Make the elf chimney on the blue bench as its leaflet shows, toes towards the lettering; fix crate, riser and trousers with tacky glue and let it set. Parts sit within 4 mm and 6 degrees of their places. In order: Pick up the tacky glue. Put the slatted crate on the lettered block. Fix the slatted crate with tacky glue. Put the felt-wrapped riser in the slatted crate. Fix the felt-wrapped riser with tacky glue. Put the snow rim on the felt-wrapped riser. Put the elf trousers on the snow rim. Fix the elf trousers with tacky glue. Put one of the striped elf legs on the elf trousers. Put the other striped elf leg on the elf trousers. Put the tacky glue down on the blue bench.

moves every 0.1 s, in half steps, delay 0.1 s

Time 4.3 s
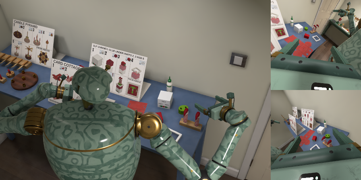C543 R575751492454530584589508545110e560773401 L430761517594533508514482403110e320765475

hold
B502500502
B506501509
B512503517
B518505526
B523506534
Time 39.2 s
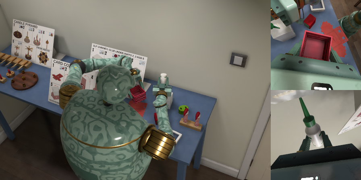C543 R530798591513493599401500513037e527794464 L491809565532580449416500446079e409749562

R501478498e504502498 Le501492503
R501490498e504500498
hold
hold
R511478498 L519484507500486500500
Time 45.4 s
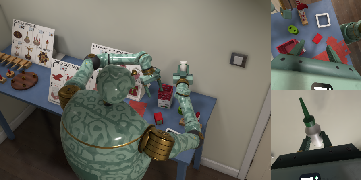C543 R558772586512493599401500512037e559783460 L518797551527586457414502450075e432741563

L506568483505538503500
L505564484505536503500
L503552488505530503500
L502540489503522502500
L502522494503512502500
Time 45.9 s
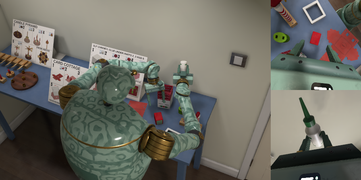C543 R558772586512493599401500512037e559783460 L520814547510588454402500480075e445747558

L498508499502504501500
L500498500
hold
hold
hold
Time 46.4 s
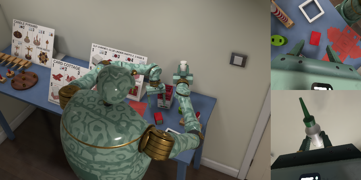C543 R558772586512493599401500512037e559783460 L520816547507589455401500485075e448748557

hold
L501526487
L504552472
L505562467500502500500
L506554473
L504546476
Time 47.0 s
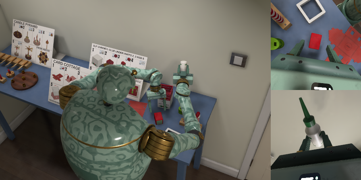C543 R558772586512493599401500512037e559783460 L521825542506589455401500486075e449753555

L502538482
L499522490
hold
hold
hold
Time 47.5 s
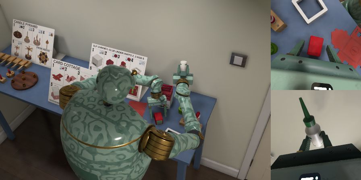C543 R558772586512493599401500512037e559783460 L521833539506589455401500486075e451758552

hold
L501500498500500500462
hold
hold
hold
L498498499
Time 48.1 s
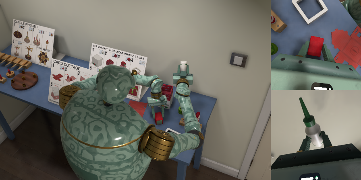C543 R558772586512493599401500512037e559783460 L522833539506589455401500486044e451758552

hold
L500498500500500500490
hold
hold
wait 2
R480502480500504500500 L497468501
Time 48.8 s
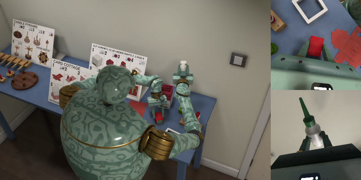C543 R558772586512493599401500512037e559783460 L522833539506589455401500486044e451758552

R456508462500510500500 L493436503500498500500
R433516452500516500500 L481414514495490497500
R425524461500518500500e431554482 L464412527489480495500
R433534497500518500500e418540509 L446420543484474495500
R448536533500516500500e413520535 L436434551483472494500
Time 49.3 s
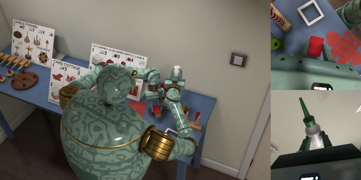C543 R547776578521494598402500521037e551792455 L518818542511587453402501479044e442750558

R463534543500512500500e429504540 L427450558482470495500
R475522531500508500500 L425460561482472495500
R487512516 L428468556484474495500
L437472550487476494500
L452478538491482496500
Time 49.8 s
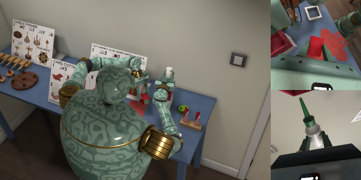C543 R538782585530493595405500530037e536794462 L502806555527580446410501457044e417747563

L467484526492488497500
L482492512496494500500
hold
hold
hold
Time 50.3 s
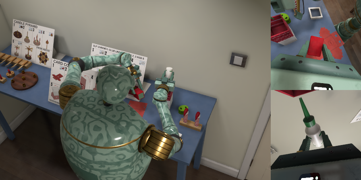C543 R538783586530494595405500530037e536794462 L493801563535575444416500446044e408746563

hold
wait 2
R485514505
R472530510
R472544510
R482552505
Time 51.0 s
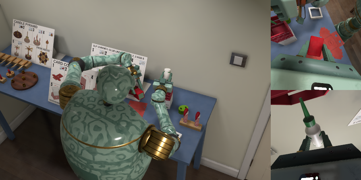C543 R534787587530493595405500531037e533794463 L493801563535575445416500447044e408746563

R490552501
R493546500
R494532501
R498520499500500500490
R506508499
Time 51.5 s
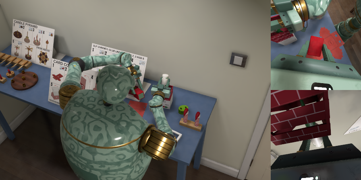C543 R532798588530493595405500531037e529794465 L493801563535575444416500447044e408746563

R512504496
R515498495
R514498493
R514498493
R513500494
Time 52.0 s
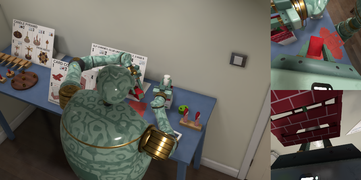C543 R535799587530493595405500530036e530794464 L493801563535575444416500447044e408746563

R509500497
R504498498500500500504
R500490500
R498480499
R496464500
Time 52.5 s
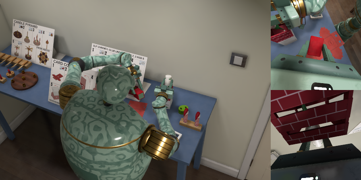C543 R537798586530493595405500530037e531794463 L493801563535575444416500447044e408746563

R493452500
R492438502
R490434501e507492507
R492440502e511490509
R494456501
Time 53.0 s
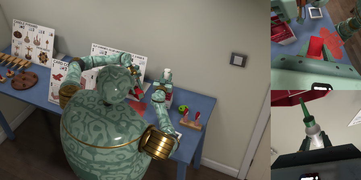C543 R535785587530494595405500530037e532794463 L493801563535575444416500446044e408746563

R497476501
hold
R498496499
hold
R503496499 L502496501502498501500
R519480496 L513482509502486504500
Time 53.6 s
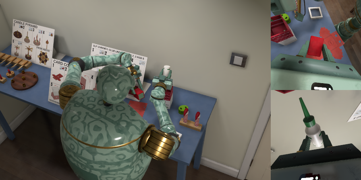C543 R534780587530494595405500530037e533793464 L493801563535575444416500447044e408746563

R541462491 L527466517505474508500
R566456486500498500500 L534462522508466510500
R587460483501496498500 L539464525509466508500
R596460481e585474479 L541474529509466508500
R596462481502498501500 L543482533508466510500
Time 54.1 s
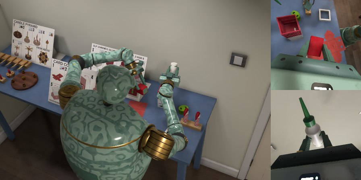C543 R547773585529494595404500529037e543791462 L499795568541580457429498430044e410742564

R587464483502498501500 L545490534508464510500
R575470484500498500500 L548492533509466508500
R555476488500498500500 L548494533509466508500
R539484492500498500500 L545494534509468508500
R519490496 L538496529507472507500
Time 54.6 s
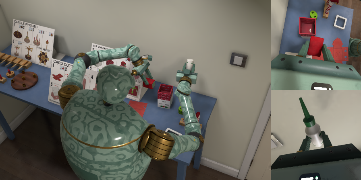C543 R568765581527493596404500527037e560784457 L511792576544586475454498411044e419739564

L528496523506478506500
L514496511505486503500
R498498499
hold
hold
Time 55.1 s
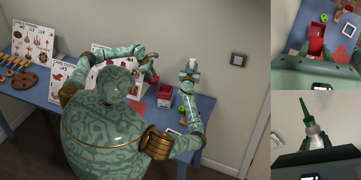C543 R570764581527493596404500527037e562782457 L518791581544589487470501405044e425737564

L501500498
hold
hold
hold
L527504491
L554510483
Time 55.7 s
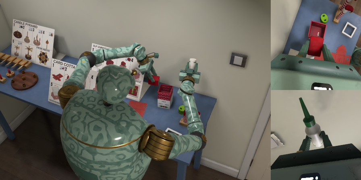C543 R570764581527493596404500527037e562782457 L518791581544589487469501405044e425737564

L572512477
L572512477
L555512481500500500500
L535514487
L516518494
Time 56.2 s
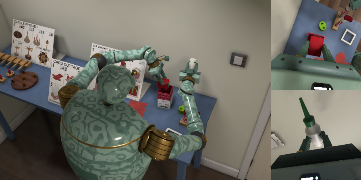C543 R570764581527493596404500527037e562782457 L533795576543589486469500405044e441739561

L507524497
L501532498
L500538500
L498544499
L498546499
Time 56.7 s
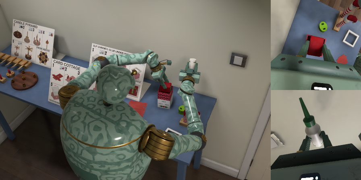C543 R570764581527493596404500527037e562782457 L536802575543589486469500405044e444743559

L498540499
L498530499
L498522499
L498516499
L500508500
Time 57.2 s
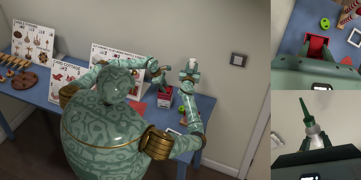C543 R570764581527493596404500527037e562782457 L536812575543589486469500405044e445749558

hold
hold
hold
L499500497500500500510
L499500497500500500503
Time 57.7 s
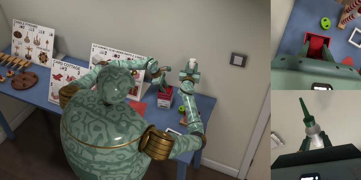C543 R570764581527493596404500527037e562782457 L536813575543589486469500405046e445749557

hold
hold
L500498500
hold
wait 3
L496484500
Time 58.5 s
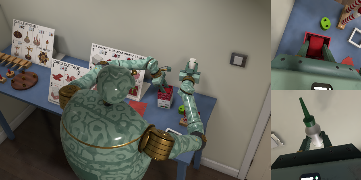C543 R570764581527493596404500527037e562782457 L536813575543589486469500405047e445749557

L492468502
L489454502
L485448497
L480444475498504499500
L476444449499506497500
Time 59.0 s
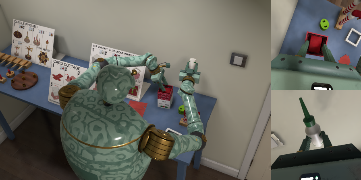C543 R570764581527493596404500527037e562782457 L534806576543589486469500405047e442745560

L470450421498508496500
L468460403496510495540
L472474392494512494540
L480488387495514492540
L492514388495514492540
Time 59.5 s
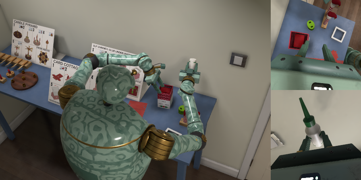C543 R570764581527493596404500527037e562782457 L526793556546587482463500407047e429740563

L502540394495514492540
L511562402496512495540
L518574414496512495523
L522578419496512495500e535550482
L520578420497512493500e535552480
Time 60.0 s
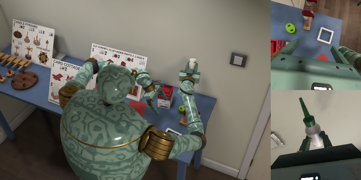C543 R570764581527493596404500527037e562782457 L527804530548584474452500412110e430749562

L518572428497510493500
L514564438499508494500
L512546453498506496500
L509530468499504497500
L503514485
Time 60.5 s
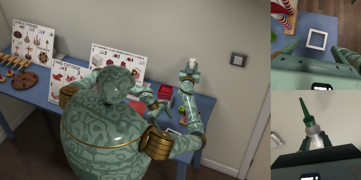C543 R570764581527493596404500527037e562782457 L532822513549581468445500416110e438761556

hold
L500500500
hold
hold
hold
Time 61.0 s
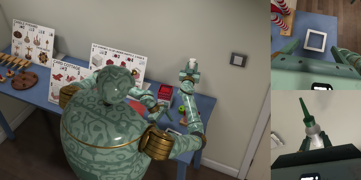C543 R570764581527493596404500527037e562782457 L532824511550580467445500417110e439763555

hold
hold
L509524489
L519550481
L522560476
L522552481
